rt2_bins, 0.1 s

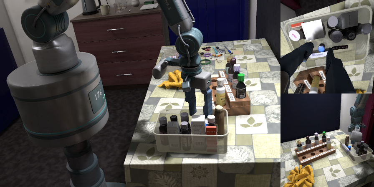R 534 -78 107, 0 0 -100, -87 50 0, 41. Base. Camera 582 -922 625, -23 86 -45, 97 18 -15

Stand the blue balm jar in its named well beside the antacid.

0 128 128 119 128 128 128 138 128 128 128
